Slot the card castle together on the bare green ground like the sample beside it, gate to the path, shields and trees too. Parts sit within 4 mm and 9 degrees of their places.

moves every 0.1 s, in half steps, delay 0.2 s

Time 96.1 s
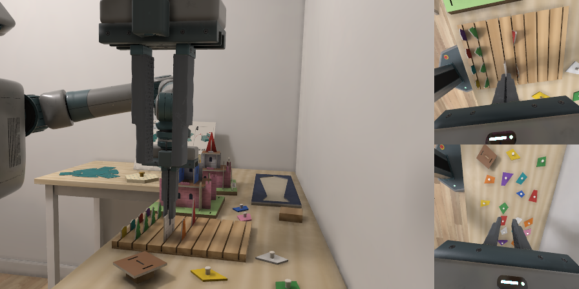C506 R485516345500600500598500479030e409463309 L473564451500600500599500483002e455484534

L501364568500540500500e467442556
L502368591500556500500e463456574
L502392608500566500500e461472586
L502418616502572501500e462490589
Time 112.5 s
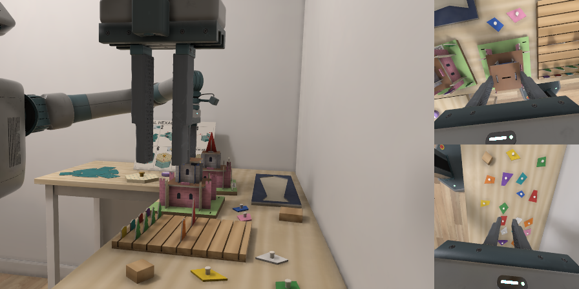C506 R485516345500600500598500479030e409463309 L478546529500600500483500401075e422493592

L497512501
L497510501
hold
hold
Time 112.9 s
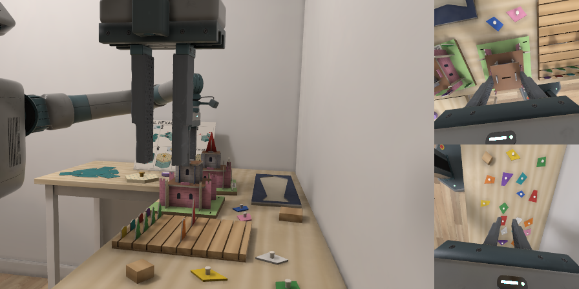C506 R485516345500600500598500479030e409463309 L478548529500600500484500401075e422494593

L497500501500500500519
hold
hold
hold
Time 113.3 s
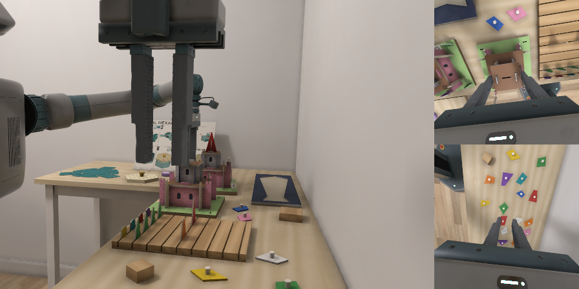C506 R485516345500600500598500479030e409463309 L478548529500600500484500401094e422494593

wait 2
L498486499
L499470496500498500500
L500446481500490500500
L500430462500478500500
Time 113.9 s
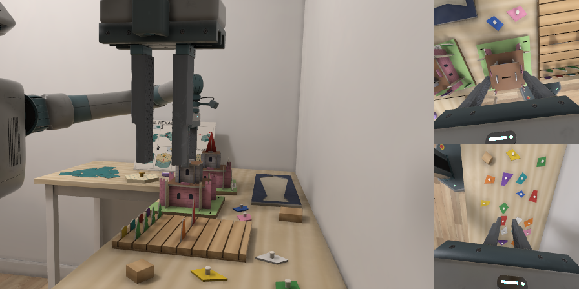C506 R485516345500600500598500479030e409463309 L478547529500600500484500401094e422493592

L502432431500462500500e540450450
L501448406500448500460
L505470384500436500460
L504488373500430500460
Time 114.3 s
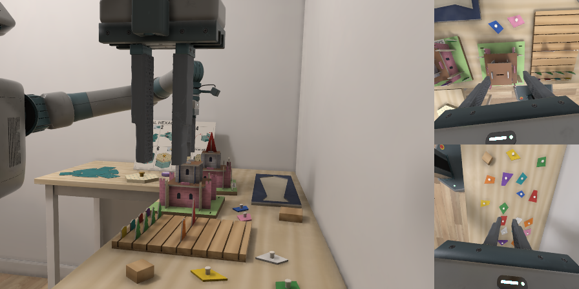C506 R485516345500600500598500479030e409463309 L478536520500600500503500400092e427486586

L505496369500426500460e564470407
L503498368500426500465e562470400
L503498368498424499500e556468399
L503500368498424499500e554474394
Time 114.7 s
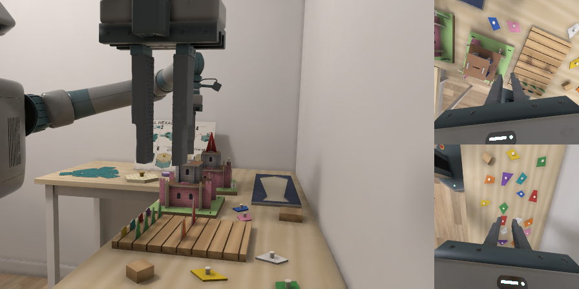C506 R485516345500600500598500479030e409463309 L480535497500600501544500410018e438480570

L505512369498424499500e550480392
L505528369498426499500e547488389
L505558369498426499500
L505584371498428499500
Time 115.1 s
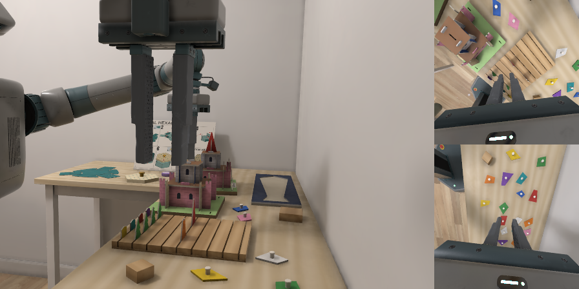C506 R485516345500600500598500479030e409463309 L480537475500600500578501438018e447476552

L504604386498434499500
L503606406501444498500
L500586435499462497500e524540439
L500558462499478497500
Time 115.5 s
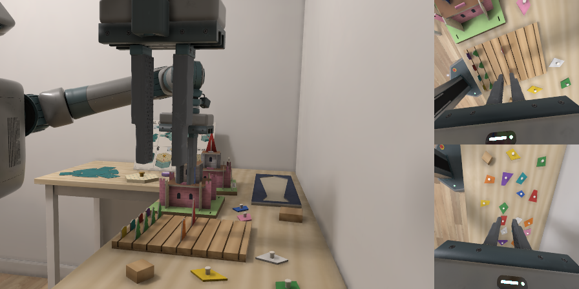C506 R485516345500600500598500479030e409463309 L481550456499600500595501469018e452479538

L499530485498490499500
L497512495
hold
L497498501
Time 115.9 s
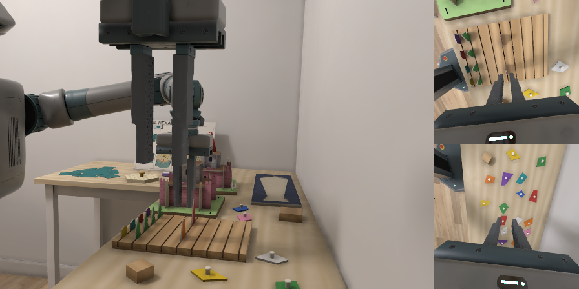C506 R485516345500600500598500479030e409463309 L482561449500600500599500483018e456485530

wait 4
L497498503
hold
hold
L499504504
L499512504
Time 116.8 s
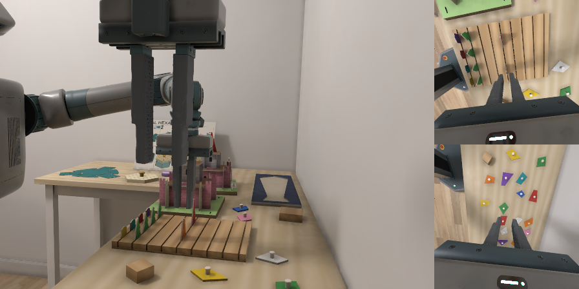C506 R485516345500600500598500479030e409463309 L482561449500600500598500483018e456485530

L497528503
L497542503
L497552503
L497554503
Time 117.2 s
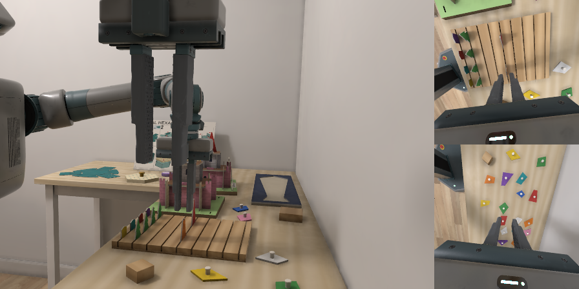C506 R485516345500600500598500479030e409463309 L481565449500600500598500483018e456487530

L497544503
L497530501
L499514502
hold
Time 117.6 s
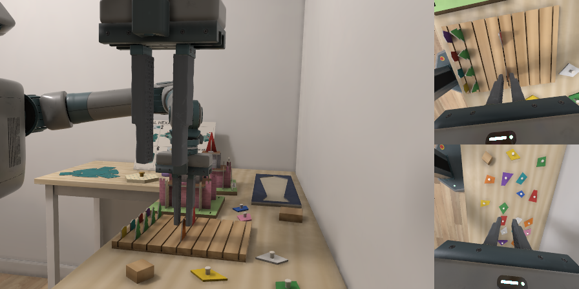C506 R485516345500600500598500479030e409463309 L481572450500600500598500483018e457492530

hold
L497498501
L497498501500498500482
hold
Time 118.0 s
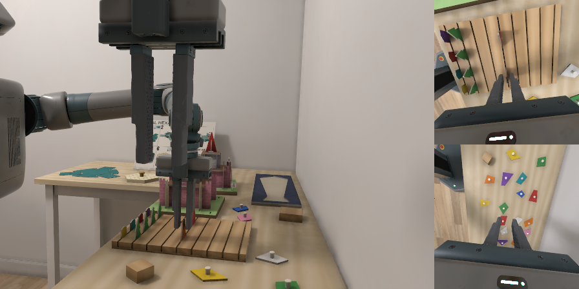C506 R485516345500600500598500479030e409463309 L482574450500600500598500483018e457493530

hold
hold
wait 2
L497488501e499490497
L497476501
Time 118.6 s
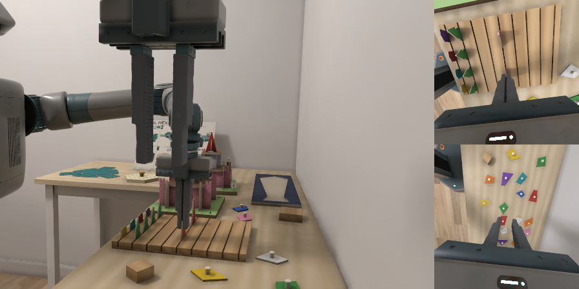C506 R485516345500600500598500479030e409463309 L482574450500600500599500483002e457493530

L497450501
L497428503
L498402514
L497388528e482440523
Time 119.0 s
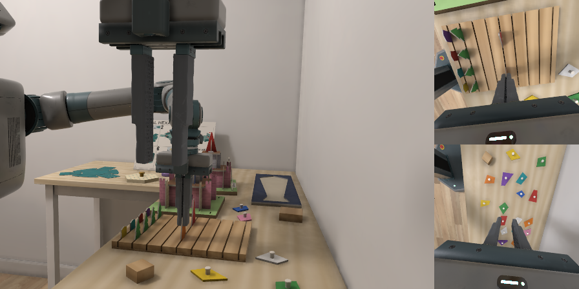C506 R485516345500600500598500479030e409463309 L481569449500600500599500484002e456489530

L495378553e473432544
L493374578
L492378601500500500500
L491384617
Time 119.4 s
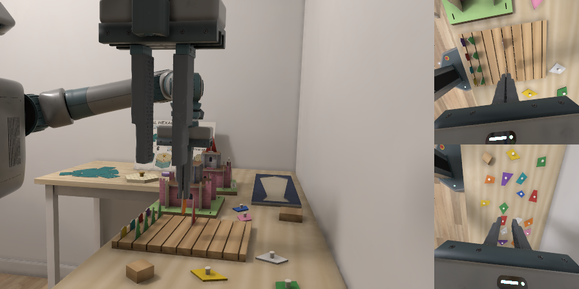C506 R485516345500600500598500479030e409463309 L481550455500600500599500484002e452477537

L490404625e450462595
L492426628e449472593
L492454626
L492476626
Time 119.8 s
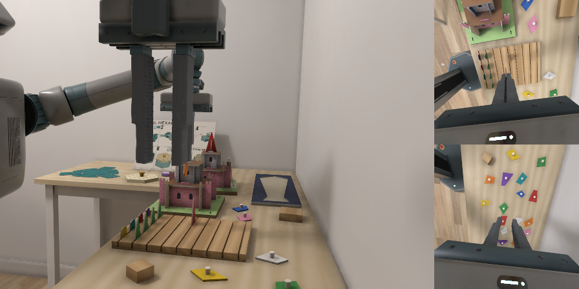C506 R485516345500600500598500479030e409463309 L480532474500600499599500484002e443470554

L492490626
L492496628e448516588
L490498627
L490498627
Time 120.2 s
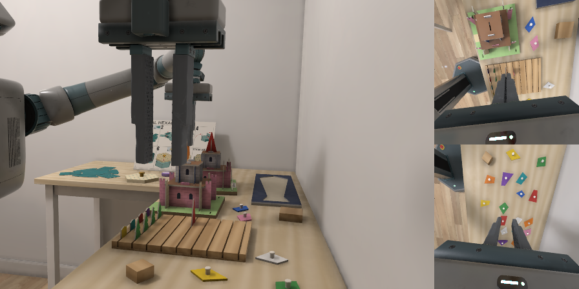C506 R485516345500600500598500479030e409463309 L480527496500600500599500483002e435472570

L491500623
L494504616
L493516599e457524553
L494528576
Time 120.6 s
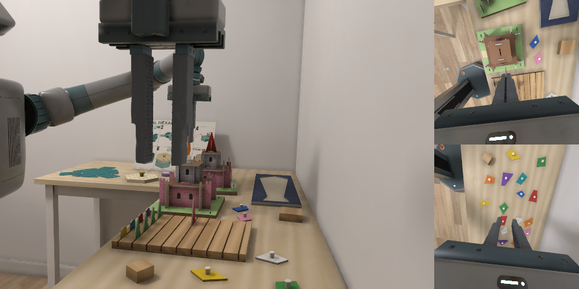C506 R485516345500600500598500479030e409463309 L479527517500600500599500483002e425476584

L495534549
L496530526
L497518510
hold
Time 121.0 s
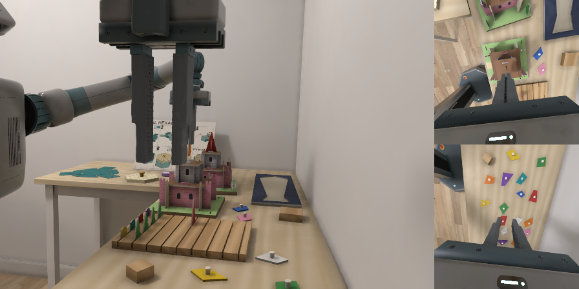C506 R485516345500600500598500479030e409463309 L478532529500600500599500483002e420480590

L498502499
hold
hold
hold
L497498501
